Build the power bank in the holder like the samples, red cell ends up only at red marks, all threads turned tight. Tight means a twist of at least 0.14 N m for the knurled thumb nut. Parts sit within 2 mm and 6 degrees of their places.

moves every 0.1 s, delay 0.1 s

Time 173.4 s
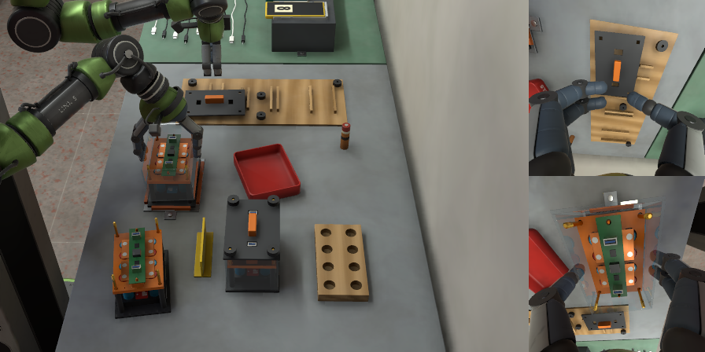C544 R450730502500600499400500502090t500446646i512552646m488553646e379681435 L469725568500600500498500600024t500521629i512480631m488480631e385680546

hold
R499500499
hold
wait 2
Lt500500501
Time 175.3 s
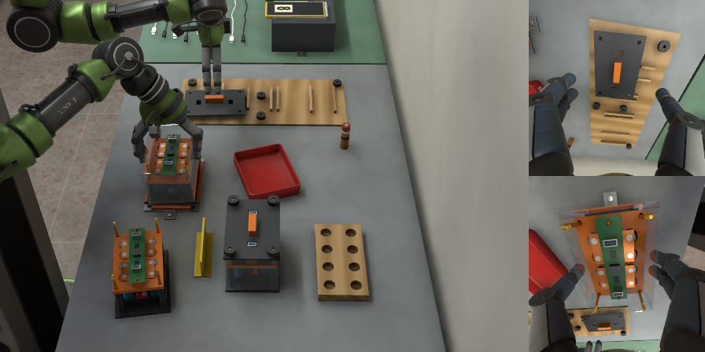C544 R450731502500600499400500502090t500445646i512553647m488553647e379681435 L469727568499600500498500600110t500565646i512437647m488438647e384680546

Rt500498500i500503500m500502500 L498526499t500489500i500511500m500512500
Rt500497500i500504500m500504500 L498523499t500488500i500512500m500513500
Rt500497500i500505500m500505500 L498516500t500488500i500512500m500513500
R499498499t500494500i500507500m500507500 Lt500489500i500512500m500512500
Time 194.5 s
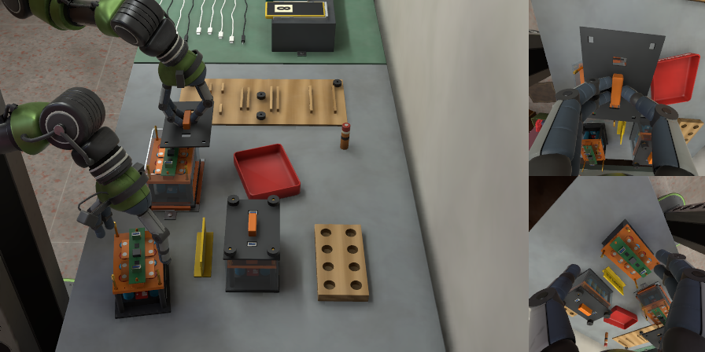C544 R445710426500600500414500552106t500438645i512561646m488561647e346674441 L459717515500600501600500499009t500513645i512487646m488487646e376675569

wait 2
L499500499
L497500498
L496500496500500501500
L496500495
L496500494
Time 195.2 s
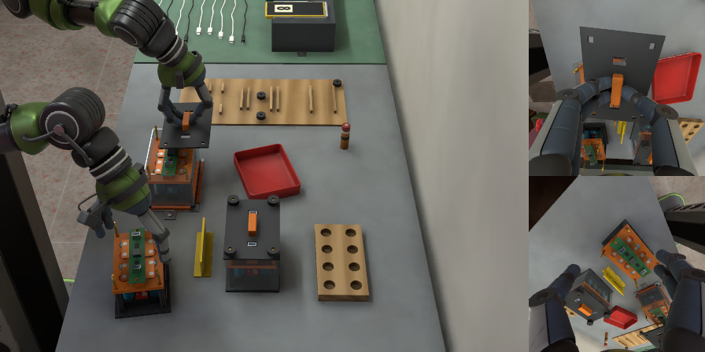C544 R445710426500600500414500552106t500438645i512561646m488561647e346674441 L458717514500600500600500499009t500513645i512487646m488487646e376675569

L496500493
L495500493
L495500494500500501500
L495500494
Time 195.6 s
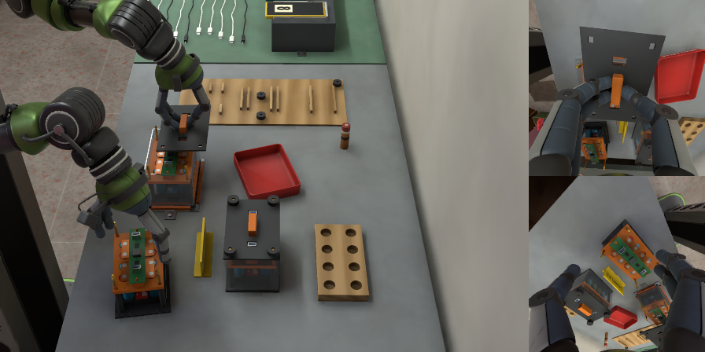C544 R445710426500600500414500552106t500438645i512561646m488561647e346674441 L457718512499600500600501499009t500513645i512487646m488487646e378675570

L495500494
L496500493
L496500493
L496500493
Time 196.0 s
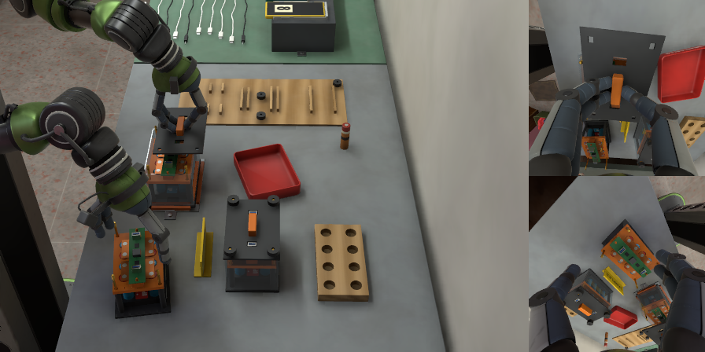C544 R445710426500600500414500552106t500438645i512561646m488561647e346674441 L456718510498600501600502499009t500513645i512487646m488487646e379675570

L496500494500500501500
L495500494
L495500494
L495500494
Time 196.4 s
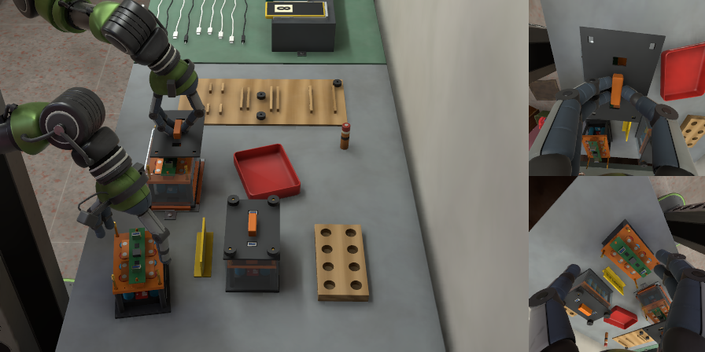C544 R445710426500600500414500552106t500438645i512561646m488561647e346674441 L455718508498600501600502499009t500513645i512487646m488487646e381676571

L496500494
L496500494499500501500
L496500494
L495500494
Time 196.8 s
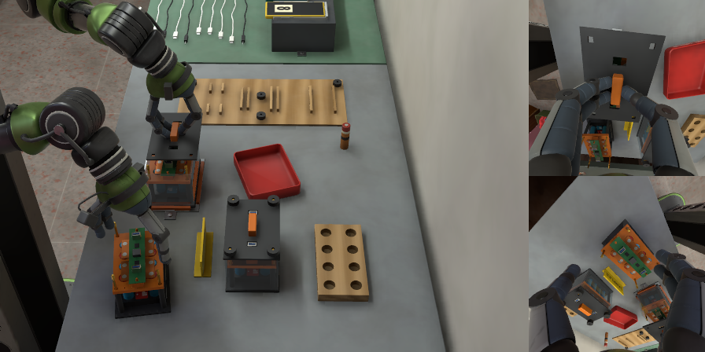C544 R445710426500600500414500552106t500438645i512561646m488561647e346674441 L453718506497600501600503499009t500513645i512487646m488487646e382676571

L495500494500500501500i500508497m500507497
L495500494
L495501494
L496502494
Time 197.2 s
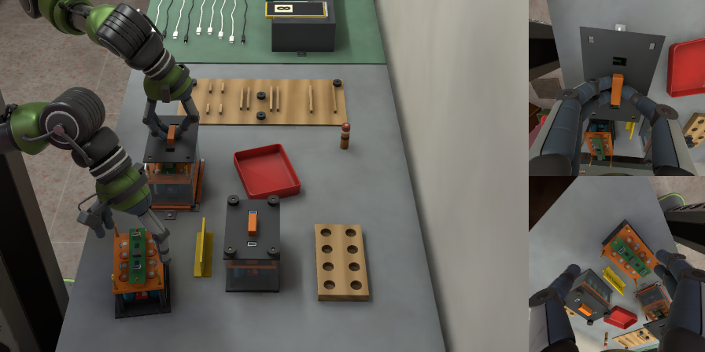C544 R445710426500600500414500552106t500438645i512561646m488561647e346674441 L452718504496600500600504499009t500513645i512487646m488487646e383676571

L497504496
L498505497
L499506499
L499506499
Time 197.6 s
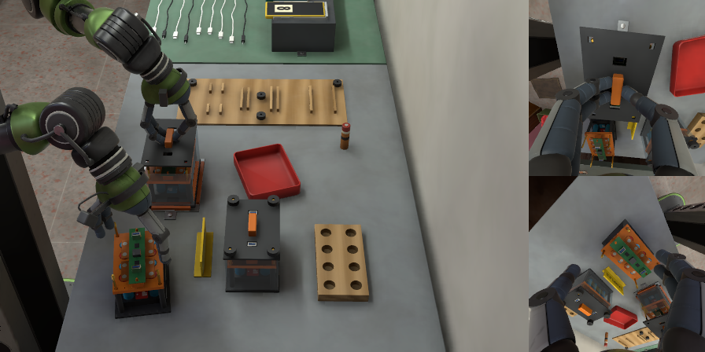C544 R445710426500600500414500552106t500438646i512561646m488561647e346674441 L451719503496600500600504499009t500513645i512487646m488487646e384676571

L499507500
L499507500
L500507501
L500507500
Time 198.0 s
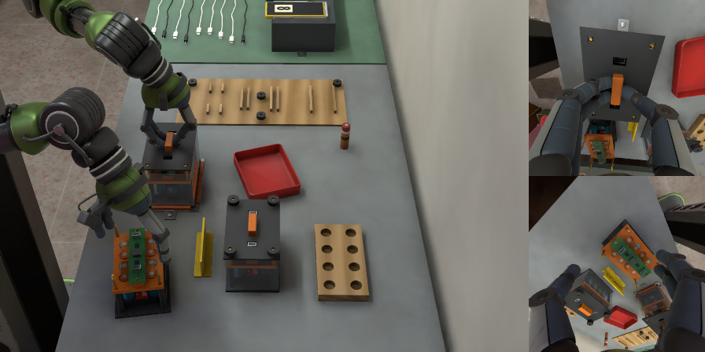C544 R445710426500600500414500552106t500438646i512561646m488561647e346674441 L451722502496600500600504499009t500513645i512487646m488487646e384676571

L500507500
L499506500
hold
hold
